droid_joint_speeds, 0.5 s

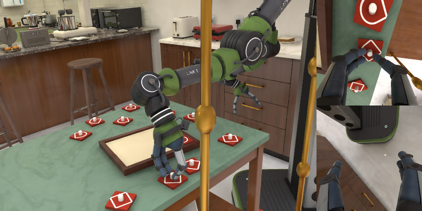R joints 49 -7 68 -32 -111 -56, 128 -355 611, -29 33 -90, 96 9 -28, 126, tips 0 -75 146, 12 74 147, -12 74 147. L joints 36 43 44 -39 -96 -79, 533 633 840, 0 0 -100, -74 67 0, 14, tips 0 16 146, 12 -15 147, -12 -15 147. Torso joints 628. Base. Camera 480 1286 1293, 10 -93 -36, -99 -8 -7

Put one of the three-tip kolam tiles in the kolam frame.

[0.00, 0.00, 0.00, 0.00, 0.00, 0.00, 0.00, 0.000, 0.000, 0.000, 0.000, 0.000, 0.000, 0.000, 0.000, 0.000, 0.00, 0.01, -0.02, 0.00, 0.01, 0.01, 0.96, 0.000, -0.003, -0.001, 0.000, 0.002, -0.001, 0.000, 0.015, 0.000, 0.000, 0.000, 0.000, 0.000]
